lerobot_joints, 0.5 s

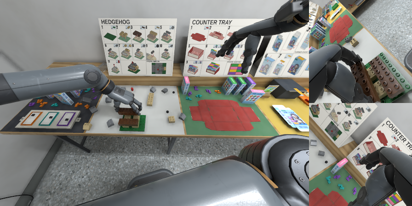R joints 94 135 -74 119 -68 71 -173, 399 -377 306, 0 0 -100, 100 1 0, 96, tips 17 -13 122, 29 106 123, 6 107 125, -18 107 121. L joints 87 68 -83 121 123 -51 -48, 442 37 78, 1 1 -100, 29 96 1, 92, tips 16 7 124, 29 -102 125, 6 -101 125, -13 -42 57. Torso joints 528. Head -14 51. Camera 123 -19 497, 62 -15 -77, -24 -97 0
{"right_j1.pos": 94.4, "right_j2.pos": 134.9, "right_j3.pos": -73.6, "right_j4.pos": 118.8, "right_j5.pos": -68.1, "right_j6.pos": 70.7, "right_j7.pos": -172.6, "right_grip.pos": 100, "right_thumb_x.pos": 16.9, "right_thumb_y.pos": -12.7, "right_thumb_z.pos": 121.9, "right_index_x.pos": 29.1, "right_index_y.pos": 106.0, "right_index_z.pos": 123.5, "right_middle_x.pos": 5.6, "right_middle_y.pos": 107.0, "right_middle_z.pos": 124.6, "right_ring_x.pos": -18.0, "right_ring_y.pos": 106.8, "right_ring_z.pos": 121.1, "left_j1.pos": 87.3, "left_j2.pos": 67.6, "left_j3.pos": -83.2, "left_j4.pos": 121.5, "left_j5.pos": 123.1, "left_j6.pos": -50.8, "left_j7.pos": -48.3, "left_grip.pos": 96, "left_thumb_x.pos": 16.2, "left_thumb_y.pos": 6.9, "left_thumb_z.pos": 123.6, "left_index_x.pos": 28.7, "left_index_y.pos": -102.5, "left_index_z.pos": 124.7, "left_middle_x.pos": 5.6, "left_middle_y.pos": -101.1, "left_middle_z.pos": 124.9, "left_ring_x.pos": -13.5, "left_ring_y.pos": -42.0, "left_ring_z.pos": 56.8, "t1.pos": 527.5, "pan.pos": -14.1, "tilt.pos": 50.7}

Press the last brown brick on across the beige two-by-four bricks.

{"right_j1.pos": 94.4, "right_j2.pos": 134.9, "right_j3.pos": -73.6, "right_j4.pos": 118.9, "right_j5.pos": -68.2, "right_j6.pos": 70.7, "right_j7.pos": -172.6, "right_grip.pos": 100, "right_thumb_x.pos": 16.8, "right_thumb_y.pos": -12.7, "right_thumb_z.pos": 121.9, "right_index_x.pos": 29.1, "right_index_y.pos": 105.9, "right_index_z.pos": 123.5, "right_middle_x.pos": 5.6, "right_middle_y.pos": 107.0, "right_middle_z.pos": 124.6, "right_ring_x.pos": -18.0, "right_ring_y.pos": 106.8, "right_ring_z.pos": 121.1, "left_j1.pos": 87.2, "left_j2.pos": 68.1, "left_j3.pos": -83.9, "left_j4.pos": 123.0, "left_j5.pos": 122.1, "left_j6.pos": -49.5, "left_j7.pos": -45.9, "left_grip.pos": 80, "left_thumb_x.pos": 17.4, "left_thumb_y.pos": -13.8, "left_thumb_z.pos": 126.6, "left_index_x.pos": 27.7, "left_index_y.pos": -91.8, "left_index_z.pos": 127.4, "left_middle_x.pos": 5.6, "left_middle_y.pos": -92.6, "left_middle_z.pos": 125.5, "left_ring_x.pos": -13.2, "left_ring_y.pos": -41.3, "left_ring_z.pos": 57.2, "t1.pos": 527.6, "pan.pos": -14.1, "tilt.pos": 50.7}
